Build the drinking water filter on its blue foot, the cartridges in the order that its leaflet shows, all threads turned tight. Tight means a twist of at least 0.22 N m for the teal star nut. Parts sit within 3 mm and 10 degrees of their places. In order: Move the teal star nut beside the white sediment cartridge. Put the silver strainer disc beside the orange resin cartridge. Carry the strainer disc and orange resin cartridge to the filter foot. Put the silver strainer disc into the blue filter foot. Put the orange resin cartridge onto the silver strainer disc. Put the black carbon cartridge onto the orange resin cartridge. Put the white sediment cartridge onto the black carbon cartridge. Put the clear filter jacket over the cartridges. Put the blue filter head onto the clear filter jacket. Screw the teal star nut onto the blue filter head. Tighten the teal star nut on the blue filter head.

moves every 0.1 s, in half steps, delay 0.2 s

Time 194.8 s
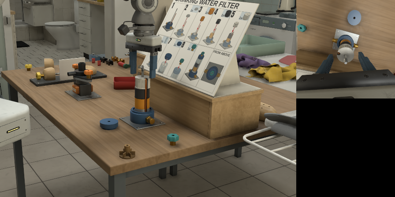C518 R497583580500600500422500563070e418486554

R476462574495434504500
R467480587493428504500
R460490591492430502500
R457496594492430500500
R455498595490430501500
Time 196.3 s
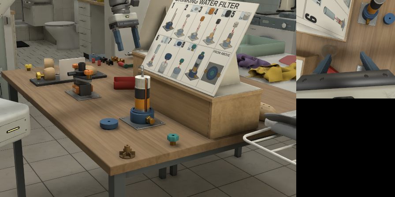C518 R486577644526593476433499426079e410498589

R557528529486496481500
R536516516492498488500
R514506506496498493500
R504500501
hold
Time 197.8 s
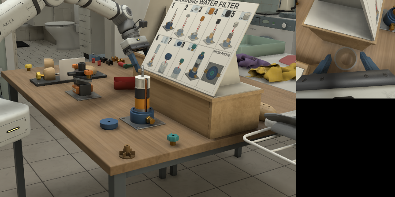C518 R500598653543584466438500422079e418521604

R500498500500500500468
hold
hold
hold
hold
hold
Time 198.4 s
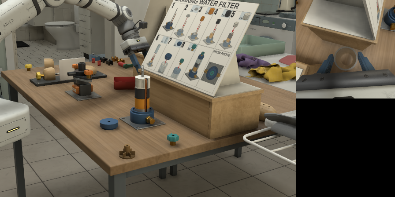C518 R500598653543584466438500422061e418522604

hold
hold
R493478498502502501500
R486454494506502505500
R471426486509506510500
R456412479513508517500
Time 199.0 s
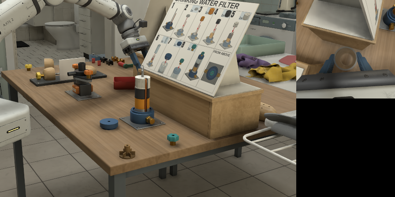C518 R500595653542585467437500422058e418521604

R446404472516510520500
R446404466519510522500
R456404457518510520500
R466406448516506518500
R478410433510502514500
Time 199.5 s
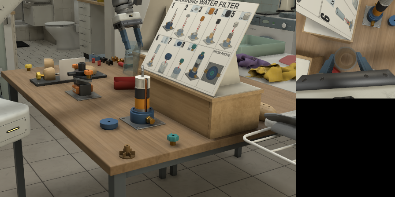C518 R488573646526594477432501427058e412503593

R490416424
R506432408498496499500
R518448399491492492500
R524460391488490487500
R528464390485490484500
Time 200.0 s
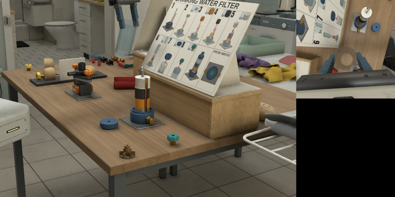C518 R485552626521596481432500426058e406487576

R529470387484490482500
R529476387484490482500
R531488387487488483500
R530498391487488485500
R525510407490490488500
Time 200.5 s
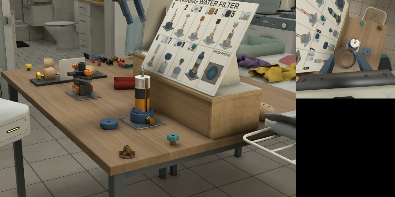C518 R493544597537589472439500420058e398477561

R517518430493494492500
R510532462
R504544486
R502548499
R501540502
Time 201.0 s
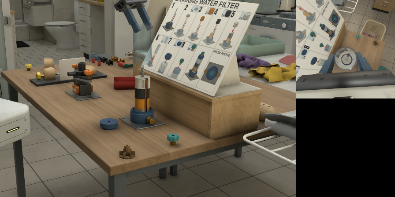C518 R498550579545584470445500417058e393474553

R498524501
hold
hold
hold
R501506502
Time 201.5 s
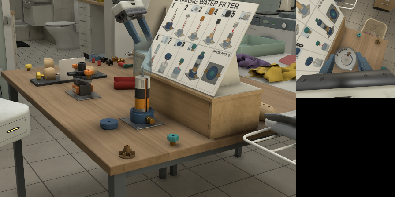C518 R498557579545584470445500417058e396475554

R502512501
R501514502500498500500
R500512500
R500510500
R500510500
R500506500
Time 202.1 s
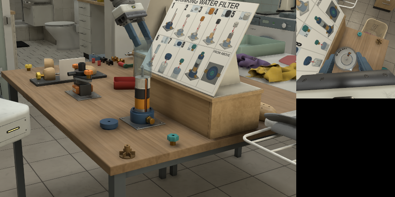C518 R498559579545584470445500416058e396475554

hold
hold
R500520500
R500540500
R500558500
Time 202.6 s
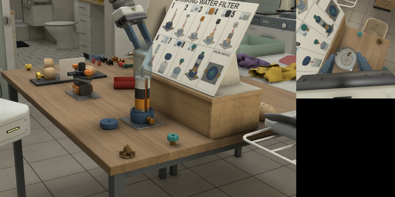C518 R499561579545584470445500416058e397476555

R500566500
R498572501
R500570500
R500560500
R500550500
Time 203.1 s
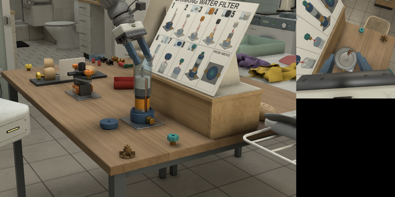C518 R499576579545584470445500416058e402478558

R498536501
R498522501
hold
hold
hold
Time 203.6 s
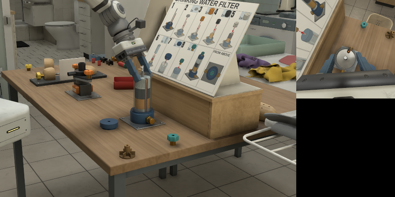C518 R499588579545584470445500416058e407482561

R500500500500500500521
hold
hold
hold
hold
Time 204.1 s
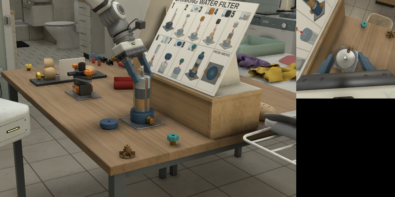C518 R499588579545584470445500416072e408482561

hold
R498490501
R496472501
R493446504
R490420503
R474418495505492509500
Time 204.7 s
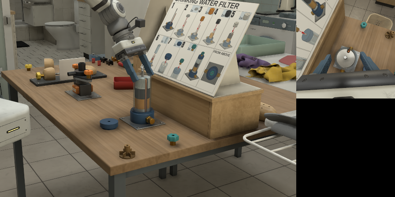C518 R498586579545584470445500416079e406481560

R443438483513478521500
R423478473517470530500
R421522471519472536500
R434562474516480535500
R453588476513490531500
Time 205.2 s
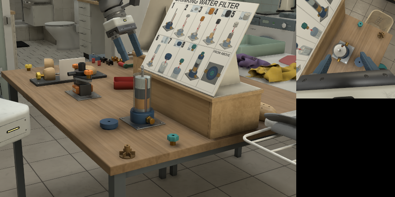C518 R488570576538591482457500410079e392473550

R464598477510498526500
R472600481509502522500
R474598483508504521500
R476596482508504521500
R483582484507502517500
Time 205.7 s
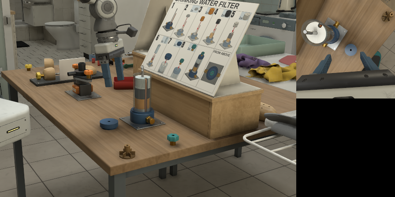C518 R475591570514599495464500407079e399475548

R486562487504502513500
R490536493502502508500
R495516497
hold
hold
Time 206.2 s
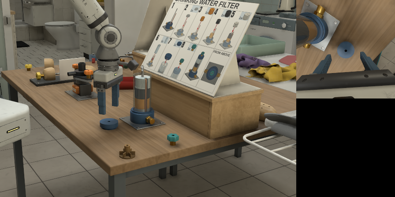C518 R471610567500600500462500407079e412482550

R500514500
R500530500
R500542500
R500542500
R500538500
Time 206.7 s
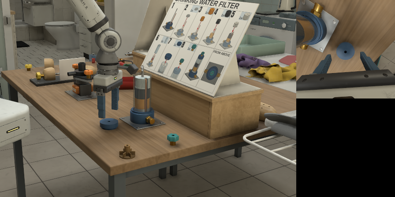C518 R471614567500600500462500407079e414483550

R500530500
R500518500
hold
hold
R500498500500500500468
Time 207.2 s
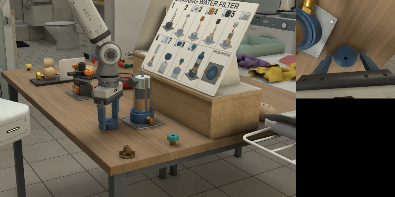C518 R471623567500600500462500407079e420487552

hold
hold
hold
hold
hold
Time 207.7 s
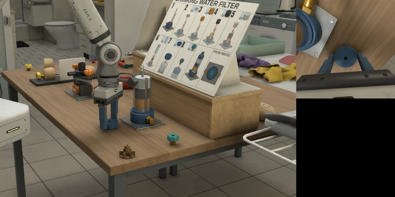C518 R471623567500600500462500407059e420487552

hold
hold
R500480500
R502456501
R506428505
R509410508499500498500
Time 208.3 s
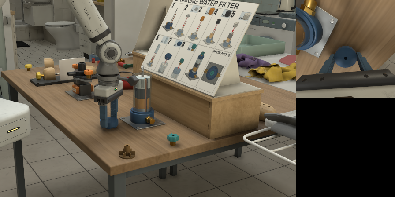C518 R471620567500600500462500407058e419487552

R513398509
R515394510499500498500
R518394511499500498500
R518396511497500497500
R522398512497500497500
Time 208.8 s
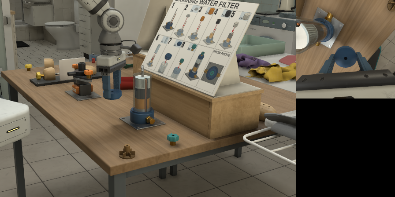C518 R474595569502600500462501407058e406478548

R527402515499502496500
R542416521499504498500
R552438527501506502500
R552472527502506506500
R542498521504504507500
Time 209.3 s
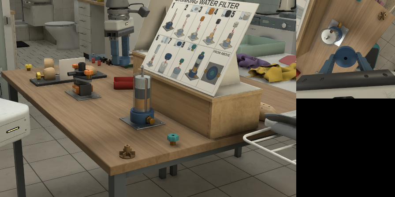C518 R482570573504600498460500408058e398474547

R524506512504502505500
hold
hold
hold
hold
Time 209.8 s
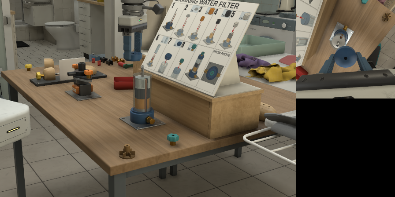C518 R489569577500600500458500409058e406479550

R516508506
R533514511
R541520513
R537516512
R521512508
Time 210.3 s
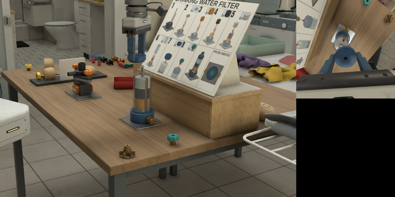C518 R494571578500600500458500409058e409480551

R507512504
R500512500
R499512498
hold
hold
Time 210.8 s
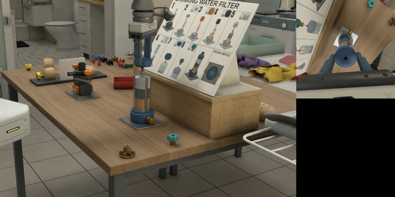C518 R497575580500600500458500409058e414484552

hold
R500516500
R500530500
R501534502500492500500
R501524502500482500500
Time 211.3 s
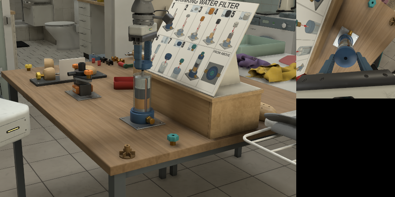C518 R497578580500600500458500409058e415484553

R500526500500474500500
R500530500501470502500
R501522502500472500500
R500502500499476498500
R500500500500486500500
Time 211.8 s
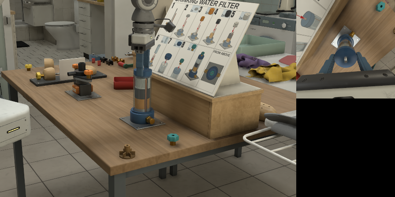C518 R497583580499600500476500403058e417485553

hold
hold
hold
R500500500500500500521
hold
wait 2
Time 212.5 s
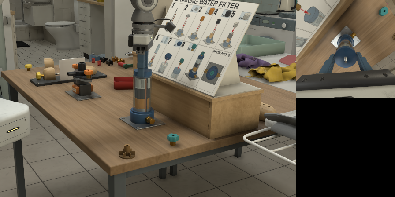C518 R497583580500600500484500401058e417486553

hold
hold
R500488500
R500468500
R507450488500502500475
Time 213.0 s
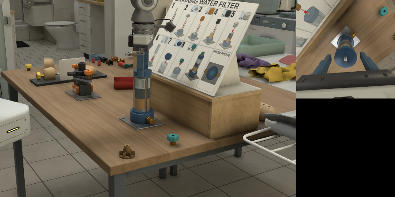C518 R497584580500600500484500401079e417486553

R517440466501508502500
R531454441501514504500
R539484422501516504500
R542522415501516502500
R539550420500514500500
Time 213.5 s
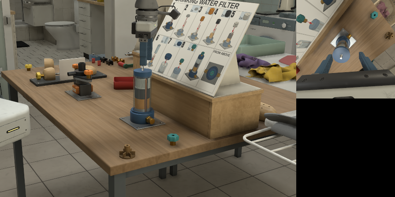C518 R501572573499600501479500402068e416484550

R535568427498512499500
R532576432498510499500
R530578433499510498500
R528578433499508498500
R529578435499508498500
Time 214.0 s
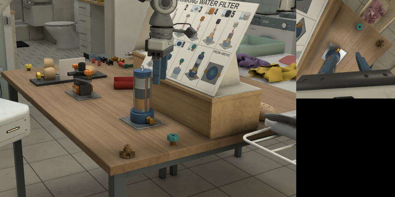C518 R511585553498600501467500406054e426491543

R529576437499508498500
R525566445499508498500
R517550459498506499500
R510528476
R503512491
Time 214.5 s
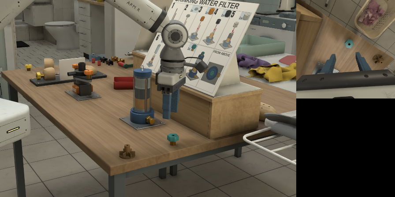C518 R518605537499600501460500408054e437501536

hold
hold
hold
R500516500
R499534498
R501546498
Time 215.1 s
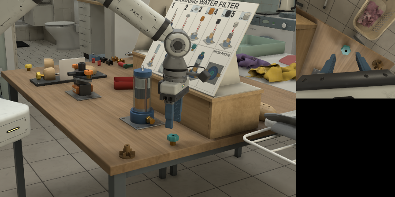C518 R520609533499600500459500409054e439504535

R499546498
R499540498
R500532500
R500518500
hold
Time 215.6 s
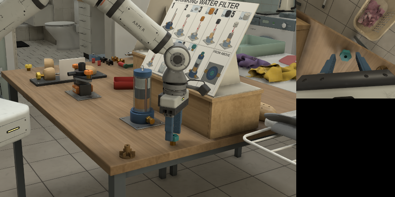C518 R520619533499600500459500409054e443508534

hold
R500498500501500498468
R500500500
R500500500500502500500
hold
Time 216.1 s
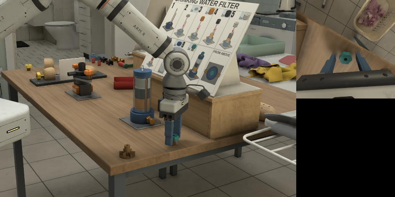C518 R520621533500600500459500409053e444509534

hold
hold
hold
hold
R499476502500498500500
R496450507
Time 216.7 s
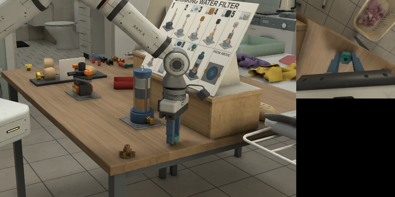C518 R520621533500600500458500409032e444509534

R488424524500494500500
R478410540501492502500
R473402552501490502500
R470402555501488504500
R471404557501488504500
